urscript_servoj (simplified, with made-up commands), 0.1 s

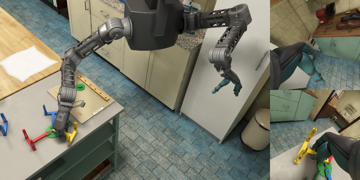R joints -11 54 19 100 35 -71 34, 470 -605 37, -2 0 -100, 82 -58 -2, 11, tips 15 32 125, 25 57 126, 7 59 125, -10 43 55. L joints 128 24 -122 85 97 -98 127, 590 191 316, 5 -9 -99, -24 -97 7, 96, tips 15 12 123, 21 -106 124, 4 -106 125, -13 -107 122. Torso joints 359. Base. Camera 1253 -518 1149, -66 24 -72, 26 96 8
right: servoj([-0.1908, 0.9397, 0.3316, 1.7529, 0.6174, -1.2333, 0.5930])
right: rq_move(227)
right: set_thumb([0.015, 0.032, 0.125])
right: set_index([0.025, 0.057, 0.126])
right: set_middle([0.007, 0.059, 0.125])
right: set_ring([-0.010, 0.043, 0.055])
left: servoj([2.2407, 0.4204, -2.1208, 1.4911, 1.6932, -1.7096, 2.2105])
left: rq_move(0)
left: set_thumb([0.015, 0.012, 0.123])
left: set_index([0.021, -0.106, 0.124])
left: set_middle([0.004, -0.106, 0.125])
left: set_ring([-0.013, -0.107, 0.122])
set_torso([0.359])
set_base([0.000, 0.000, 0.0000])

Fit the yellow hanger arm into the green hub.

right: servoj([-0.2008, 0.9143, 0.3461, 1.7611, 0.5936, -1.2233, 0.6265])
right: rq_move(254)
right: set_thumb([0.018, 0.052, 0.118])
right: set_index([0.022, 0.046, 0.122])
right: set_middle([0.006, 0.051, 0.122])
right: set_ring([-0.010, 0.042, 0.056])
left: servoj([2.2410, 0.4212, -2.1210, 1.4920, 1.6931, -1.7097, 2.2105])
set_base([0.000, 0.000, -0.0001])
